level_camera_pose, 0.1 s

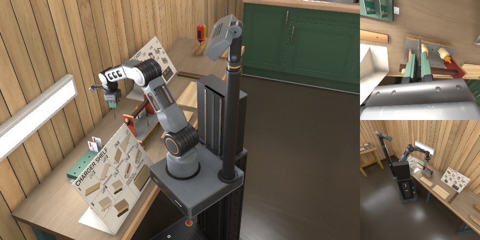R -398 1050 1516, -6 99 14, 0 -14 99, 9. Base. Camera 1305, -3 61 79, 100 5 0
R400763629494599514500486599009 B500500500

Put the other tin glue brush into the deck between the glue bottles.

R409764639496599516515485598000
